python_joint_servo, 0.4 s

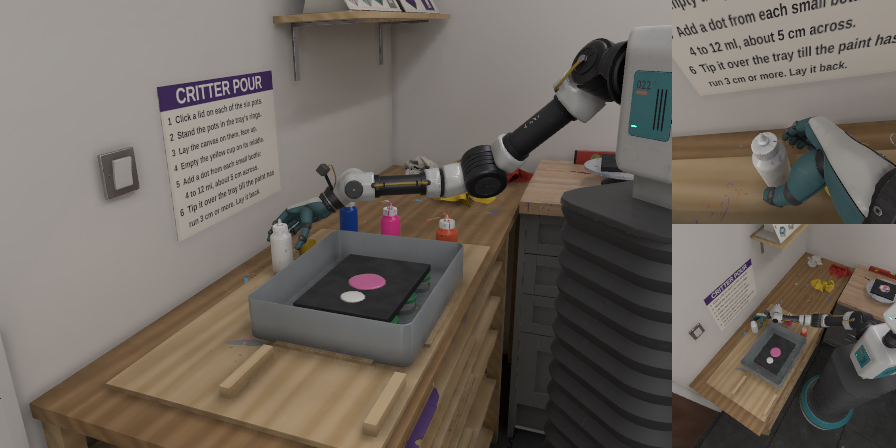R joints 24 37 59 40 -34 51, 593 -560 85, 59 39 -71, 55 -84 0, 76, tips 15 1 124, 21 92 125, 4 92 125, -13 93 121, -28 94 107. Torso joints 445. Base. Camera 847 757 568, -27 -91 -32, -95 30 -4
arm.servo_j([0.427, 0.652, 1.038, 0.692, -0.591, 0.896])
arm.gripper.move(0.076)
arm.move_thumb(0.015, 0.001, 0.124)
arm.move_index(0.021, 0.092, 0.125)
arm.move_middle(0.004, 0.092, 0.125)
arm.move_ring(-0.013, 0.093, 0.121)
arm.move_little(-0.028, 0.094, 0.107)
torso.move(0.445)
base.move(0.000, 0.000, 0.000)

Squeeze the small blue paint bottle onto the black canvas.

arm.servo_j([0.305, 0.792, 1.224, 0.733, -0.659, 1.041])
arm.gripper.move(0.073)
arm.move_thumb(0.015, 0.006, 0.124)
arm.move_index(0.021, 0.091, 0.125)
arm.move_ring(-0.013, 0.091, 0.121)
arm.move_little(-0.028, 0.093, 0.108)
